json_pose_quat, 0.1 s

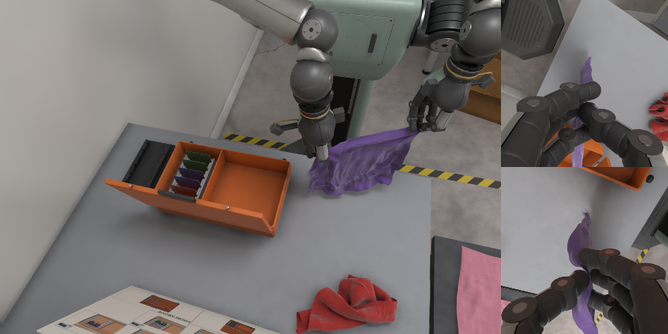R 478 -10 238, -6 14 -99, -91 -42 -1, 0, tips 0 -4 142, 23 3 144, 0 12 148, -23 5 145. L 379 200 277, 5 -12 -99, 90 43 0, 0, tips 0 3 144, 23 5 144, 0 -10 150, -23 4 144. Base. Camera 959 26 896, -51 -23 -83, -29 95 -9
{"right": {"position": [0.478, -0.010, 0.238], "rotation": [0.043, -0.840, 0.537, 0.062], "gripper": 0.000, "thumb": [0.000, -0.004, 0.142], "index": [0.023, 0.003, 0.144], "middle": [0.000, 0.012, 0.148], "ring": [-0.023, 0.005, 0.145]}, "left": {"position": [0.379, 0.200, 0.277], "rotation": [0.056, 0.535, 0.842, -0.037], "gripper": 0.000, "thumb": [0.000, 0.003, 0.144], "index": [0.023, 0.005, 0.144], "middle": [0.000, -0.010, 0.150], "ring": [-0.023, 0.004, 0.144]}, "base": [0.000, 0.000, 0.000]}

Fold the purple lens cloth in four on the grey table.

{"right": {"position": [0.479, -0.010, 0.236], "rotation": [0.043, -0.839, 0.539, 0.061], "thumb": [0.000, 0.002, 0.139], "middle": [0.000, 0.001, 0.144], "ring": [-0.023, 0.003, 0.144]}, "left": {"position": [0.380, 0.202, 0.276], "rotation": [0.054, 0.536, 0.842, -0.036], "thumb": [0.000, -0.007, 0.138], "index": [0.023, 0.004, 0.144], "middle": [0.000, 0.005, 0.144], "ring": [-0.023, 0.003, 0.144]}}
